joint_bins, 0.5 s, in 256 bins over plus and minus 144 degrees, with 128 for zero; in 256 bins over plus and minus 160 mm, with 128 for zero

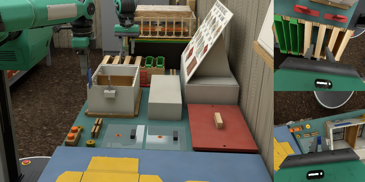R joints 125 67 -114 138 -76 85 -112, 385 -278 973, 2 0 -100, 1 100 0, 13. L joints 118 47 -121 123 -80 72 -21, 476 210 915, 0 0 -100, -100 0 0, 42. Torso joints 551. Base. Camera 649 -1403 1344, -7 93 -36, 100 8 0

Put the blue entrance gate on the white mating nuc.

126 111 131 130 131 120 145 0 128 128 128 128 128 128 128 97 127 128 128 128
